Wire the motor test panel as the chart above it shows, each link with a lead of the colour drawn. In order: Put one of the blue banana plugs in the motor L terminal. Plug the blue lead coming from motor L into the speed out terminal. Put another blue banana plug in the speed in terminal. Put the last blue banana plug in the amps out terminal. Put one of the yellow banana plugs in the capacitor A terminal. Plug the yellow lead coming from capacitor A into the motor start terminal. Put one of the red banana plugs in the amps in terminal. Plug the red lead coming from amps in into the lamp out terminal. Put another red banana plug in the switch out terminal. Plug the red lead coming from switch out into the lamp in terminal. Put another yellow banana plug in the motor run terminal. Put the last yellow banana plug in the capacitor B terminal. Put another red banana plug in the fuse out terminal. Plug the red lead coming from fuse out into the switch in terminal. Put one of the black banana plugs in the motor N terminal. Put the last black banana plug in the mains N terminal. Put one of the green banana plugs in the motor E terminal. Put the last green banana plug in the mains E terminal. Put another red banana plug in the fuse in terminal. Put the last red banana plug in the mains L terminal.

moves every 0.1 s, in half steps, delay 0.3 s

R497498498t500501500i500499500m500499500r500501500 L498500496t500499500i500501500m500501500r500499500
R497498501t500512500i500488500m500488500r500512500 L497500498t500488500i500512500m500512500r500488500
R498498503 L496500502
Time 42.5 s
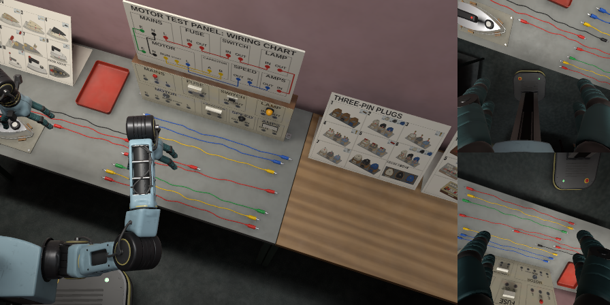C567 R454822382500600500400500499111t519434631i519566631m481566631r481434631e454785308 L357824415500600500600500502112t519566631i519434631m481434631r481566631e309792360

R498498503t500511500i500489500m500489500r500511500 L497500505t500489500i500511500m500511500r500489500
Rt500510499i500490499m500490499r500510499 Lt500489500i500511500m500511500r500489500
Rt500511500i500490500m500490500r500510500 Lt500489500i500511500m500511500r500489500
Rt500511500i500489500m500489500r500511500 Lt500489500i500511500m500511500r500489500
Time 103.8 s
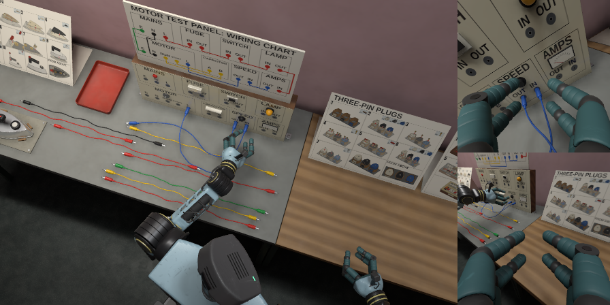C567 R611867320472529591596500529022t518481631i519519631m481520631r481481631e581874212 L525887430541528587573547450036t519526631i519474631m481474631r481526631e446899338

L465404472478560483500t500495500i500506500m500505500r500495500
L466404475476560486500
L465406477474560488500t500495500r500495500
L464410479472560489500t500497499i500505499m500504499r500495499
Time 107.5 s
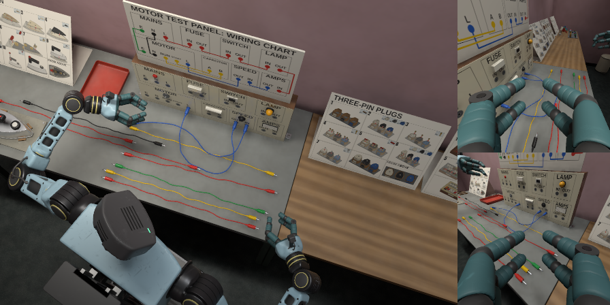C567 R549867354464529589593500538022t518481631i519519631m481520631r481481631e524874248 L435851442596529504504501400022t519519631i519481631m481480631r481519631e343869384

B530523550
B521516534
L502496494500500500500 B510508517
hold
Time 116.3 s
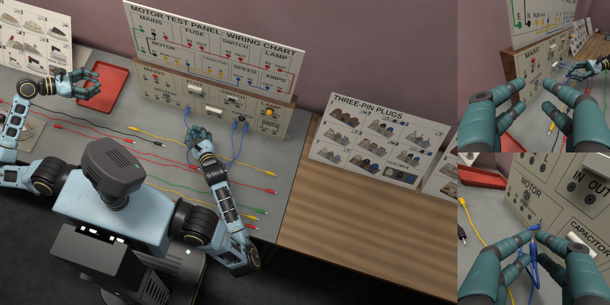C567 R481894440465532588578458546003t518490631i519510631m481512632r481489632e524889318 L396852467592529527529500404022t519519631i519481631m481480631r481519631e322869386

R632518467508560474500m500483493r500516493
R631522476503560473500m500483492e370524508
R628528484502558472500m500482492e373526536
R616532498500554474500r500517492e381528565
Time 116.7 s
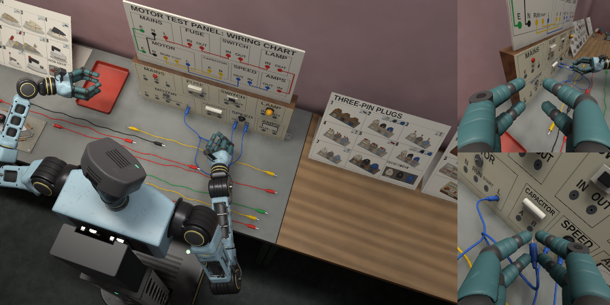C567 R507895433504525597581443512003t518490631i519510631m481512632r481489631e508891304 L396852467592529527529500404022t519519631i519481631m481480631r481519631e322869386

R599536510499548480500m500482492e392526584
R569534519499532487500m500481492
R543528521m500481491r500518492
R522518514
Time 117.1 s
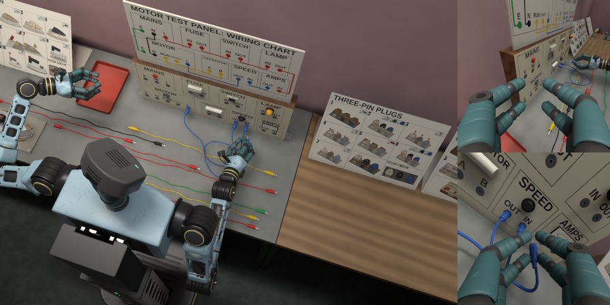C567 R530899431538519590570431485003t518490631i519510631m481512632r481489632e488895308 L396852466592529527529500404022t519519631i519481631m481480631r481519631e322869386

Rm500480491
Rr500519491
hold
Rm500480490
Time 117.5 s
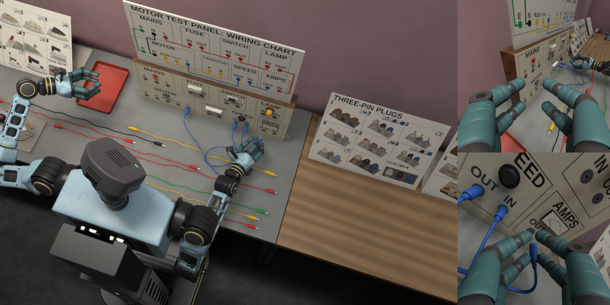C567 R539904434551517584564427476003t518490631i519510631m481512632r481488632e480898318 L396852467592529527529500404022t519519631i519481631m481480631r481519631e322869386

Rm500479490r500520491
R501500498r500520490
R501502498
Rr500521490
Rm500478489
R502500497
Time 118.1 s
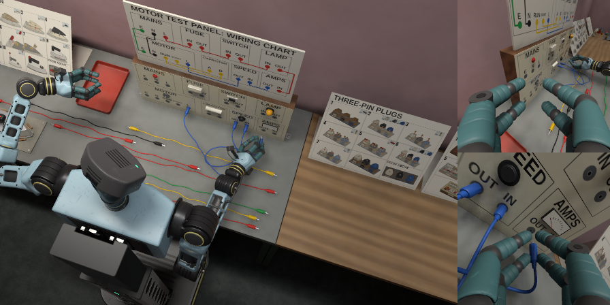C567 R540904435552517584564427476003t518490631i519510631m481511632r481488632e480898319 L396852467592529527529500404022t519519631i519481631m481480631r481519631e322869387

Rr500522489
hold
Rm500477489
R502500504r500523489
R504502512m500477488r500523488
R508502520497500501500
R510502525m500476488r500524488
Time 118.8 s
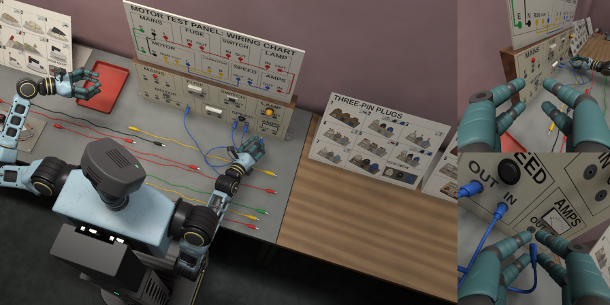C567 R540904435552517584564427476003t518490631i519510631m481511632r481488632e480898319 L396852467592529527529500404022t519519631i519481631m481480631r481519631e322869387

R510500525
R507500519m500476487r500524487
R504498512r500525487
R501496510
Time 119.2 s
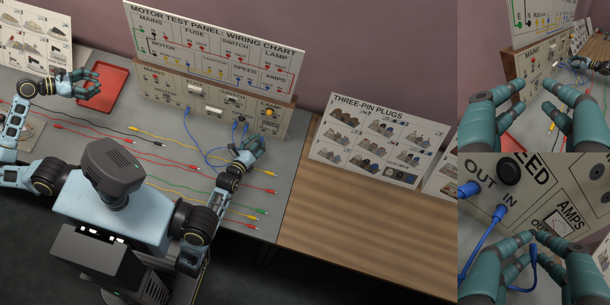C567 R541905438552518584564427477003t518490631i519510631m481511632r481488632e482899322 L396852467592529527529500404022t519519631i519481631m481480631r481519631e322869387

R499496509m500475487
R499496509
Rm500475486r500526486
R501498506
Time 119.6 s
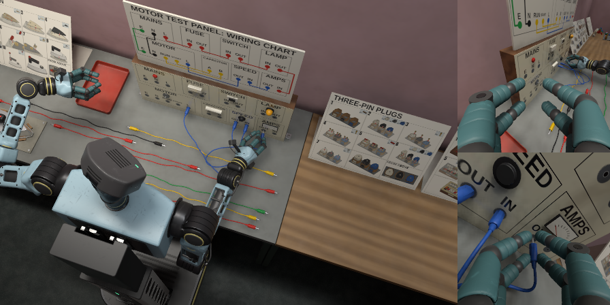C567 R542905441552519584564427477003t518490631i519510631m481511632r481488632e483899325 L396852467592529527529500404022t519519631i519481631m481480631r481519631e322869386

hold
R502498504m500475486r500527486
Rr500527485
Rm500474486
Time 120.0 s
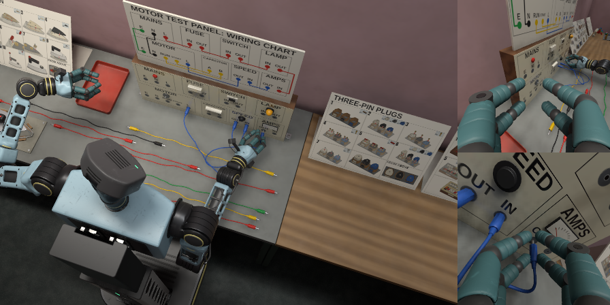C567 R541904442552519583564427477003t518490631i519510631m481511631r481488632e482900326 L396852466592529527529500404022t519519631i519481631m481480631r481519631e322869387

R503498507r500528485
R503498509
R504498512r500528484
R505500515r500529484
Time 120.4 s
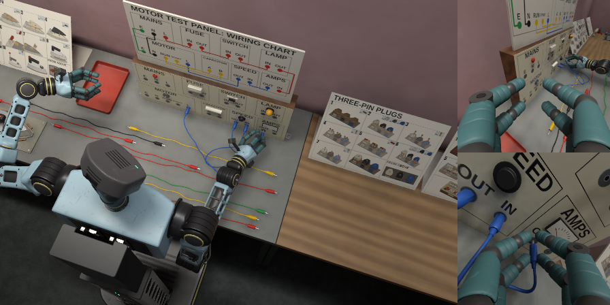C567 R541904442552519583564427477003t518490631i519510631m481511631r481488632e482900326 L396852466592529527529500404022t519519631i519481631m481480631r481519631e322869387

R506500513m500473485
R508500517
R510502518r500529483
R510502521
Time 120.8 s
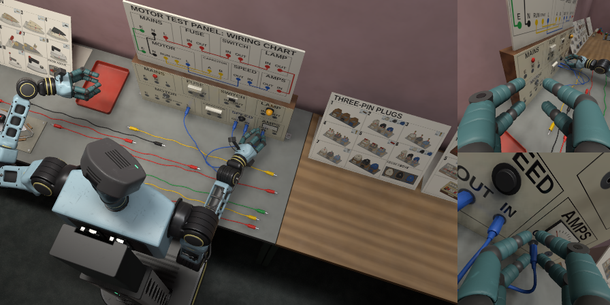C567 R541904443552519583564427477003t518490631i519510631m481511631r481489632e482900327 L396852466592529527529500404022t519519631i519481631m481480631r481519631e322869387

R512502522r500530483
hold
Rm500472485
Rr500530483
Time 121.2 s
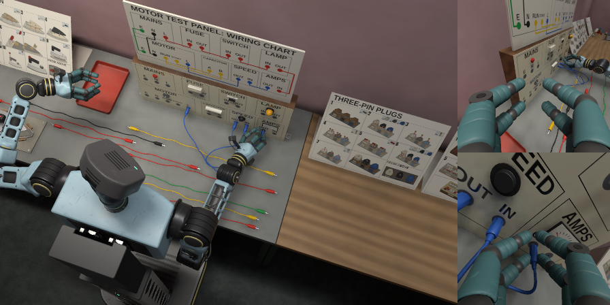C567 R542904444552519583564427477003t518490631i519510631m481511631r481489631e483900329 L396852466592529528529500404022t519519631i519481631m481480631r481519631e322869387

hold
R508502513r500531483
R506502509
R503500502500500500500m500471484r500531482
R503500499t500487499i500512500m500483488r500520487
R503500499t500480499i500516500m500489490r500513489
R503500499t500478498i500515500m500492491r500511489
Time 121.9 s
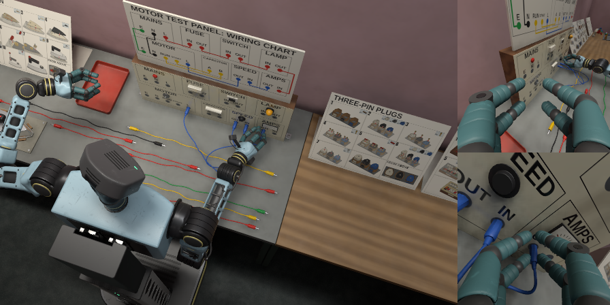C567 R542904445552519583564427477003t518490631i519510631m481511631r481489631e483900330 L396852466592529528529500404022t519519631i519481631m481480631r481519631e322869386

Rt500483499m500494493r500508492
Rt500487499i500508501m500497496r500506494
Ri500509502m500499498r500505496
R496500495t500492500i500511501m500502499r500503497
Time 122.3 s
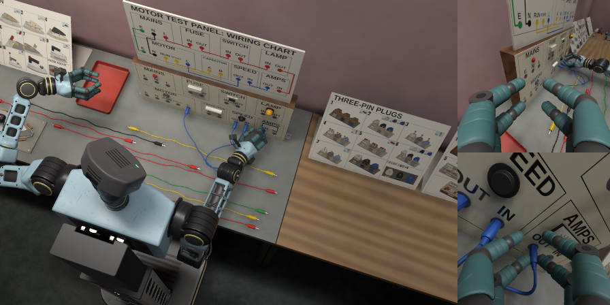C567 R542904445552520583564427477023t518479630i519519631m481512629r481488629e483900330 L396852467592529527529500404022t519519631i519481631m481480631r481519631e322869387

R496500495t500494501i500511502m500505501r500501499
R490496486t500500501i500497500m500502503r500501502
R482492473t500509500i500481496m500494501r500507500
R469482456501494503500t500520496i500466488m500481494r500519494
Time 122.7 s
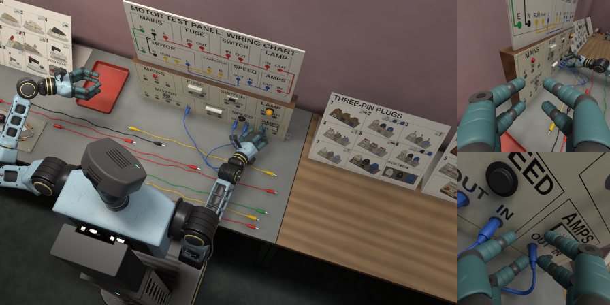C567 R542904445552520583564427477037t518469629i519523630m481512626r481486626e484900329 L396852467592529527529500404022t519519631i519481631m481480631r481519631e322869387

R456470440502478511500t500519495i500471487m500479491r500520491
R442462435503462521500t500515496i500479491m500482493r500517493
R428464445501448527500t500490503i500524507m500520505r500479505e647452379
R413470462499442531500t500487504e662438403
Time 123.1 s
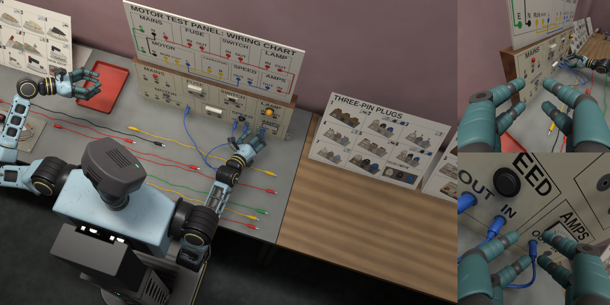C567 R540903441551520584565427478020t518476629i519513628m481509627r481492627e482899325 L396852467592529527529500404022t519519631i519481631m481480631r481519631e322869386

R400478477495440530500t500488504
R390484492492440531500r500489502
R384488502490440529500r500496501
R378492511489442528500
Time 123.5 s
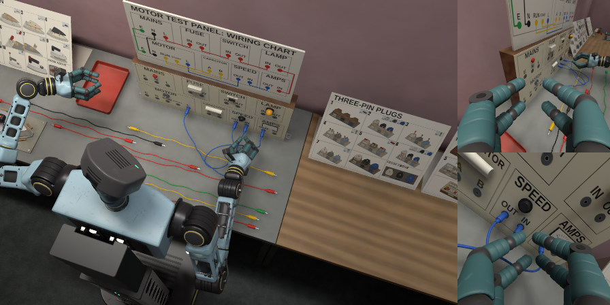C567 R530897432530524592576435492007t518482628i519506626m481510628r481490628e502893306 L396852466592529527529500404022t519519631i519481631m481480631r481519631e322869386

R375494516487444527500
R371498521483446525500
R371500525483448522500
R369502528481450521500
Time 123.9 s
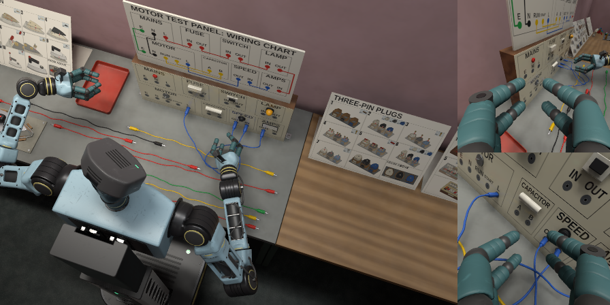C567 R507894432488530595583451526035t518474631i519525631m481525631r481474631e525883304 L396852466592529527529500404022t519519631i519481631m481480631r481519631e322869387

R365502533481450518500
R362502536480452516500
R359502539481452514500
R357502540480454513500t500505500i500496500m500496500r500505500
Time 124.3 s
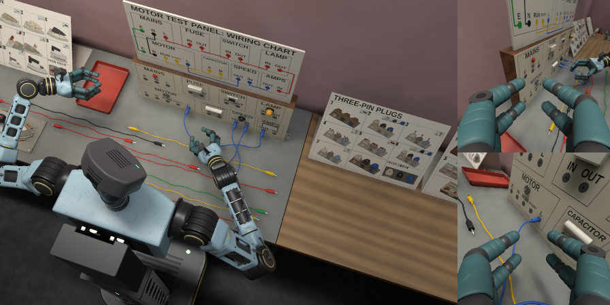C567 R484895436457535583577467554036t518474631i519526631m481526631r481474631e537881320 L396852467592529528529500404022t519519631i519481631m481480631r481519631e322869387

R355504541480454513500
R356506544479456510500t500505500m500496500r500505500
R355512546478456507500t500504500i500496500m500496500r500504500
R364520542480460506500t500507498i500491498m500490498r500510497
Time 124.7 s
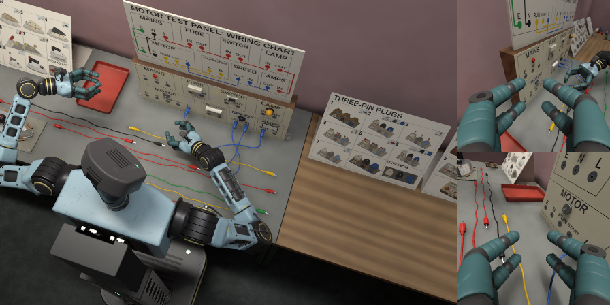C567 R460896443434539564562481576035t518474631i519525631m481525631r481475631e533885342 L396852467592529528529500404022t519519631i519481631m481480631r481519631e322869386

R379534538482466505500t500501500i500498500m500498500r500501500
R410540527486476503500
R444540516i500502501
R472530506
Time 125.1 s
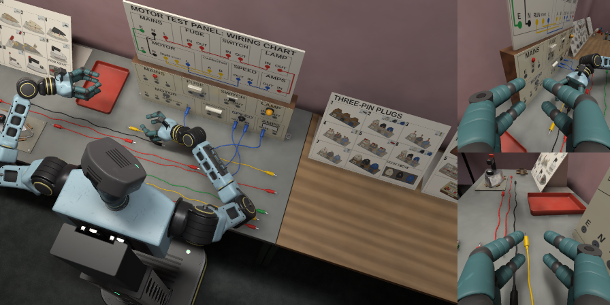C567 R434898450418541540541494591023t518481631i519520630m481520631r481481631e520887364 L396852467592529528529500404022t519519631i519481631m481480631r481519631e322869386

hold
hold
hold
R500500500
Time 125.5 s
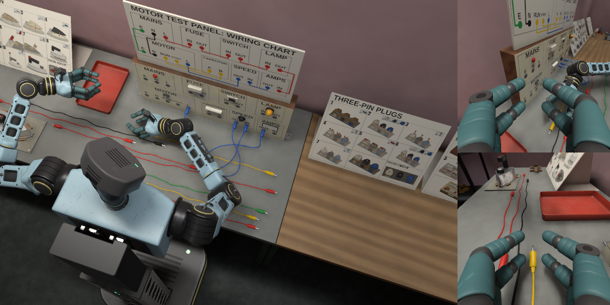C567 R422905454414542528531501595022t518481631i519519630m481519631r481481631e509887373 L396852467592529527529500404022t519519631i519481631m481480631r481519631e322869386

hold
hold
hold
hold
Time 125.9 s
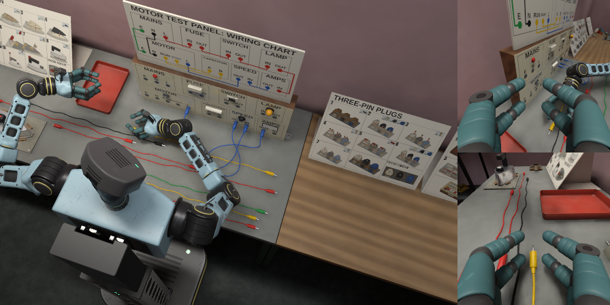C567 R421906454414543528531500595023t518480631i519519631m481519631r481480631e508887373 L396852467592529527529500404022t519519631i519481631m481480631r481519631e322869386

hold
R501496496
hold
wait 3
R501510498502498501500t500503499i500496499m500496499r500504499
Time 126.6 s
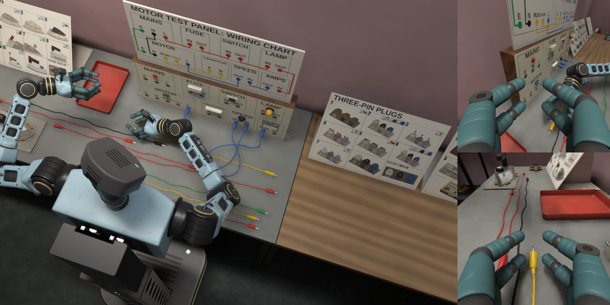C567 R421906454414543528532500595023t518480631i519519631m481519631r481480631e508887373 L396852467592529527529500404022t519519631i519481631m481480631r481519631e322869386

R501520498502496501500t500512496i500483494m500483494r500517494
R499530497t500505498i500493498m500493498r500508498
R499532497t500513495i500481492m500481492r500519492
R499526497t500495502i500507503m500507503r500493503
R501518498
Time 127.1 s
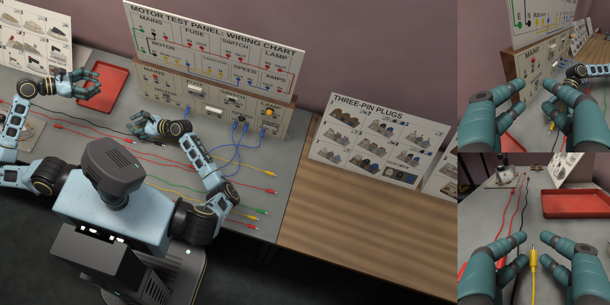C567 R421908454414542527530500595009t518487629i519512629m481512629r481488629e508887373 L396852467592529527529500404022t519519631i519481631m481480631r481519631e322869386

R501516498m500512505r500488505
Rm500510503r500490503
Rm500505502r500495502
R502500497t500504501i500497501m500497501r500503501
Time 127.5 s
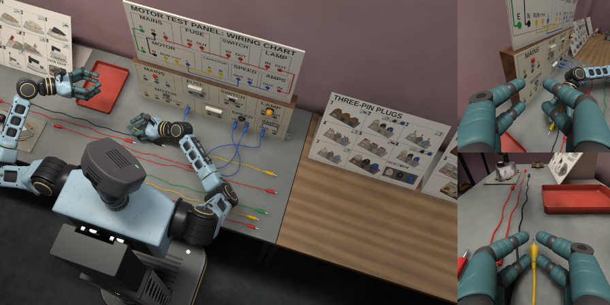C567 R421912454413542527530500595011t518485630i519513629m481513629r481487630e507888372 L396852466592529527529500404022t519519631i519481631m481480631r481519631e322869386

Rr500504500
Rt500504500i500496500m500495500r500505500
Rt500506500i500495500m500493499r500507499
Rt500506500i500495500m500493500
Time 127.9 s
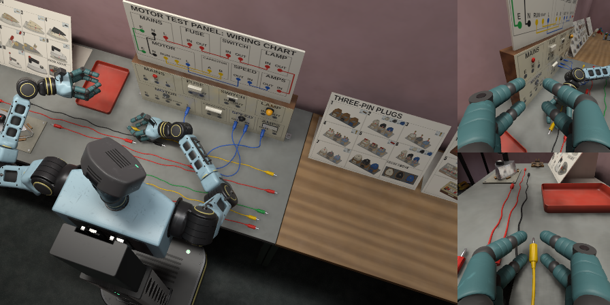C567 R421913454413542527530500595014t518485631i519515631m481517632r481484632e506888372 L396852466592529527529500404022t519519631i519481631m481480631r481519631e322869386

Ri500495500m500493499r500503500
R499502497500498500500t500505500i500495500m500498499r500501500
Rt500502500m500496498r500502499
Rt500503498i500496498m500491496r500507497
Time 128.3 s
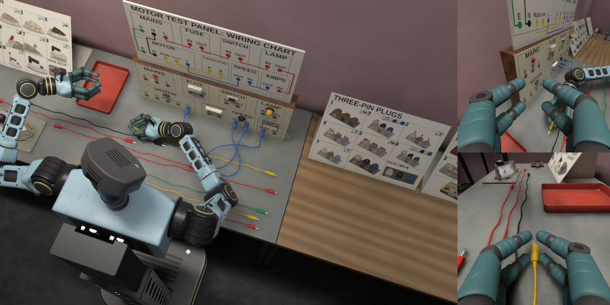C567 R421912454413542527530500595002t518491631i519510631m481514632r481488632e506888372 L396852467592529527529500404022t519519631i519481631m481480631r481519631e322869386

Rt500501498i500498498m500492497r500506498
Rt500499499i500500499m500494499r500504499
Rt500497500i500502500m500496499r500502499
hold
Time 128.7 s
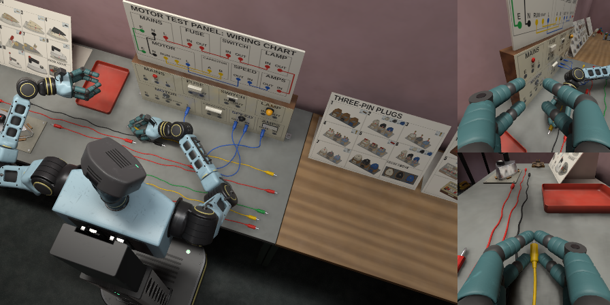C567 R421913454413542527529500596000t518494631i519507631m481513632r481488632e506888372 L396852467592529527529500404022t519519631i519481631m481480631r481519631e322869386

Rr500503500
Ri500501500m500495498r500504499
Rm500494498
Rr500505499
Rm500493498
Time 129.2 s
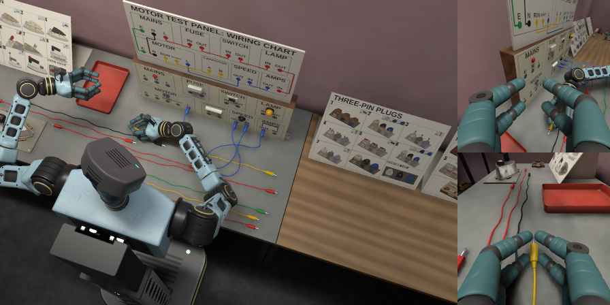C567 R421913454413542527529500596001t518491631i519509631m481513632r481488632e506888372 L396852467592529527529500404022t519519631i519481631m481480631r481519631e322869386

R501498496m500492498
R502484497r500506498
R507464497503500499500m500491497
R519434493510510499500m500491497r500507497
R532412485517524497500m500490496
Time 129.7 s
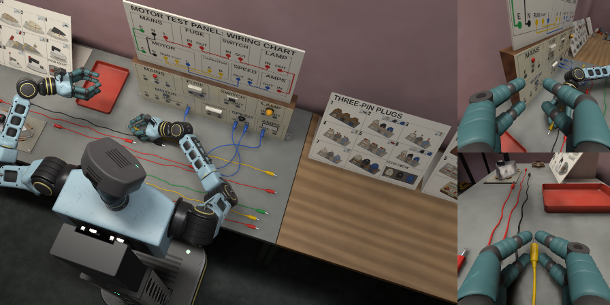C567 R421912454413542526529500596002t518491631i519509631m481513632r481488632e506888372 L396852467592529527529500404022t519519631i519481631m481480631r481519631e322869386

R543404478523536494500r500508497
R553406475529542493500m500490496
R559418472531544489500m500489496r500509496
R564430472530546487500r500510496
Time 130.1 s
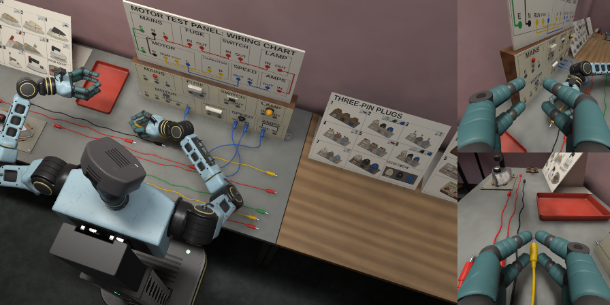C567 R424904454415542533534495594002t518491631i519509631m481512632r481488632e511888371 L396852467592529527529500404022t519519631i519481631m481480631r481519631e322869386

R565444474530548484500
R569456476528550483500m500489495r500511495
R572468478528552480500r500512495
R574478479527552477500m500488495
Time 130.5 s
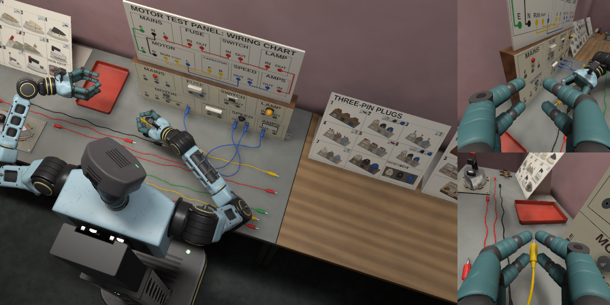C567 R435888449433538563558475577002t518491631i519509631m481511632r481487632e518890360 L396852467592529527529500404022t519519631i519481631m481480631r481519631e322869386

R574488479524552475500r500513495
R573498481520552473500
R573508484519554472500
R573516488515554469500m500487494r500514494
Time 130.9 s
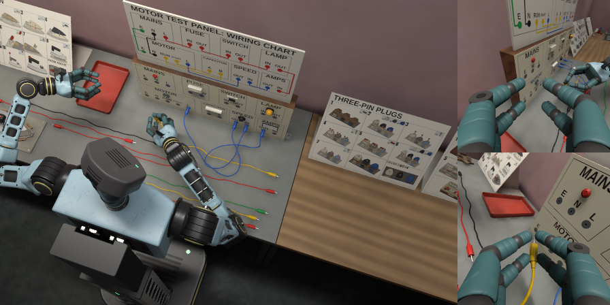C567 R446883447455534583572459556002t518491631i519509631m481511632r481487632e515895347 L396852467592529527529500404022t519519631i519481631m481480631r481519631e322869386

R573526491514554468500e443510448
R573536495510554466500r500515494e447506460
R572546500508552467500m500486494e450504474
R570554503505552467500r500516493e451504487
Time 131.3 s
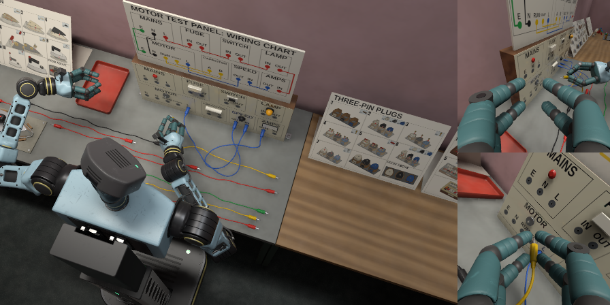C567 R461883444492527596576440524002t518491631i519509631m481511632r481488632e506899335 L396852467592529527529500404022t519519631i519481631m481480631r481519631e322869387

R567564511503550466500
R564570518502548468500r500517493
R556570527500542474500m500485494
R548564532499532480500r500518492
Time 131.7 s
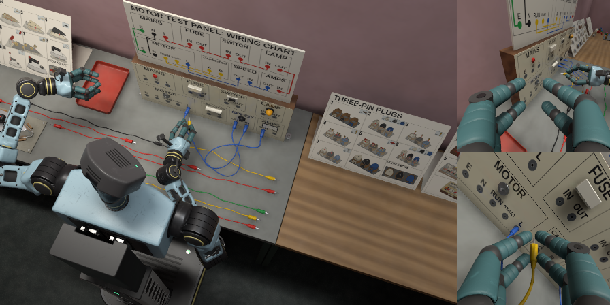C567 R474891445525521594566425499002t518491631i519509631m481511632r481488632e498900329 L396852467592529527529500404022t519519631i519481631m481480631r481519631e322869386

R535550530498520489500m500484493
R522534524497510493500r500518492
R512518515
Rm500483492
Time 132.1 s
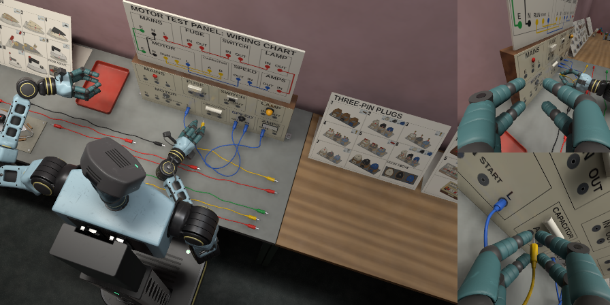C567 R484902450549514586552416484002t518491631i519509631m481512632r481488632e492901334 L396852467592529527529500404022t519519631i519481631m481480631r481519631e322869386

Rr500519491
Rm500482492
Rr500520491
hold
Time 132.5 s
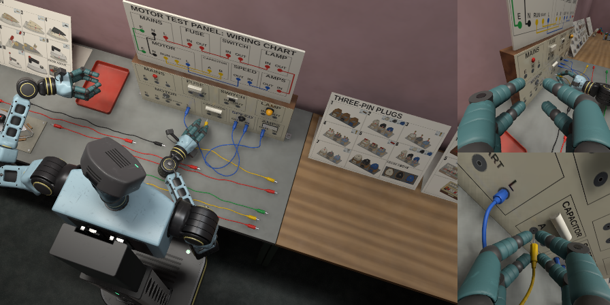C567 R486906453552514584550415484002t518491631i519509631m481512632r481488632e491901337 L396852467592529527529500404022t519519631i519481631m481480631r481519631e322869386

R503498507499500502500m500482491
R505498515499502502500m500481491
R507498522499502502500r500521490
R508500524499502502500
R508498520m500480490
R506498516
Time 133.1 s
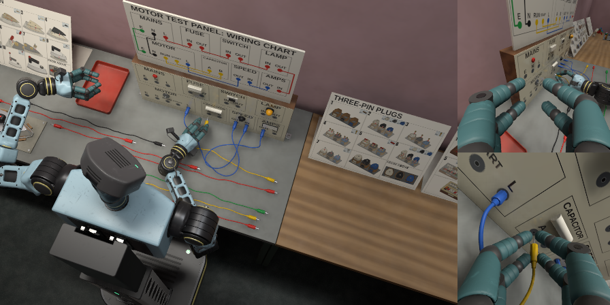C567 R486905454552515584551415484002t518491631i519509631m481512632r481488632e491900339 L396852467592529527529500404022t519519631i519481631m481480631r481519631e322869386

R503496509r500522489
R501496510m500479490
R500496507
R502496508r500523488
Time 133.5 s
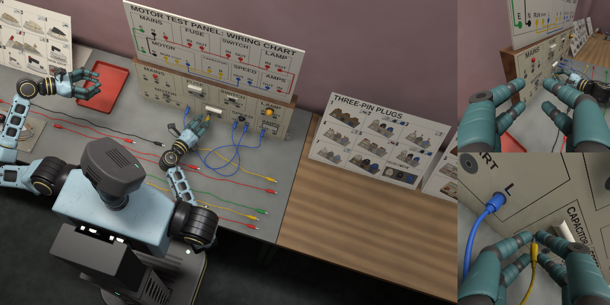C567 R487905458553516584551415484002t518491631i519509631m481511632r481488632e490900342 L396852467592529527529500404022t519519631i519481631m481480631r481519631e322869386

R503498507
Rm500478489
Rr500523488
Rr500524488
